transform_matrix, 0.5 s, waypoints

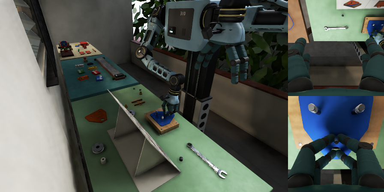R 220 95 50, 20 -1 -98, 2 -100 1, 2, tips 19 -8 131, 19 9 131, -19 5 130, -19 -5 130. L 302 420 451, 0 0 -100, 0 -100 0, 112, tips 19 66 131, 19 -66 131, -19 -66 131, -19 66 131. Base. Camera 705 696 620, -40 -76 -50, -88 48 -2
right matrix: 0.979 0.019 0.204 0.220 0.021 -1.000 -0.008 0.095 0.204 0.012 -0.979 0.050; gripper: 0.002; thumb: 0.019 -0.008 0.131; index: 0.019 0.009 0.131; middle: -0.019 0.005 0.130; ring: -0.019 -0.005 0.130
left matrix: 1.000 0.000 -0.001 0.302 0.000 -1.000 0.001 0.420 -0.001 -0.001 -1.000 0.451; gripper: 0.112; thumb: 0.019 0.066 0.131; index: 0.019 -0.066 0.131; middle: -0.019 -0.066 0.131; ring: -0.019 0.066 0.131
base: 0.000 0.000 0.000

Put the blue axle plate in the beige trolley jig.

right matrix: 1.000 0.021 0.004 0.220 0.021 -1.000 -0.004 0.095 0.004 0.004 -1.000 0.053; gripper: 0.000; thumb: 0.019 0.006 0.124; index: 0.019 -0.014 0.118; middle: -0.019 -0.013 0.119; ring: -0.019 0.013 0.119
left matrix: 1.000 0.000 -0.001 0.302 0.000 -1.000 0.002 0.421 -0.001 -0.002 -1.000 0.451
